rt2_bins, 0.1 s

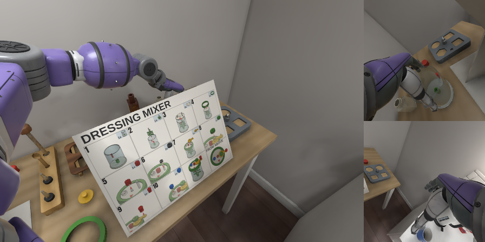R 415 -222 1326, 0 0 -100, 100 0 0, 96, tips 15 -12 123, 21 106 124, 4 106 125, -13 107 122. L 568 322 1013, 0 0 -100, -92 39 0, 96, tips 15 10 124, 21 -107 124, 4 -101 125, -12 -99 121. Base. Head 28 42. Camera 101 39 1423, 66 35 -67, 47 -88 0

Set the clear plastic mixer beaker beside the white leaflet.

0 128 128 128 128 128 128 0 128 128 128 128 128 128 128 128 128 128 128 128 128 128 128 128 128 128 33 128 120 129 128 133 129 128 130 128 128 128 128 128 128 128 128 128
